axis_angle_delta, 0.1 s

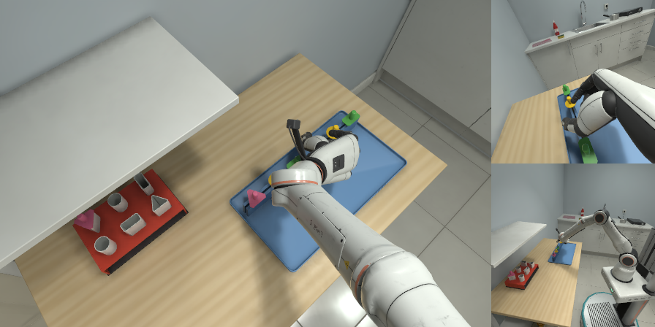R 550 -596 129, 48 -56 -68, -76 -65 -1, 26, tips 22 33 177, 22 100 178, 9 61 105, -14 57 93, -31 56 84. Base. Camera 464 -120 839, 26 -37 -89, -84 -55 -2

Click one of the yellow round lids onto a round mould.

position: -1.6 -4.4 -0.1; rotation: -0.16 -0.04 -0.99 2.5; gripper: 2.6; thumb: 0.0 0.0 0.0; index: 0.0 0.0 0.0; middle: 0.0 0.0 0.0; ring: 0.0 0.0 -0.1; little: 0.1 0.1 -0.1
base: 0.0 0.0 0.0
